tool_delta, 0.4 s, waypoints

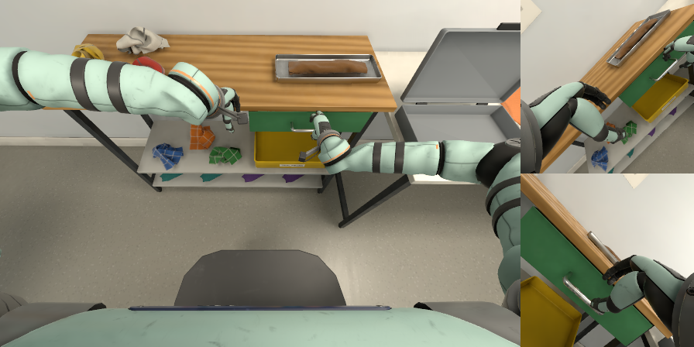R 176 526 451, -2 85 53, -1 -53 85, 38, tips 13 14 104, 18 65 105, 3 65 105. L -67 386 361, 11 99 7, -12 9 -99, 50, tips 13 -8 104, 18 -71 105, 3 -70 105. Base. Head 0 55. Camera 1354, 0 88 47, 100 0 0

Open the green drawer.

R496500524495499499497t500501500i500498500m500499500 L500500500500500500501t500500500i500501500m500500500 E499500
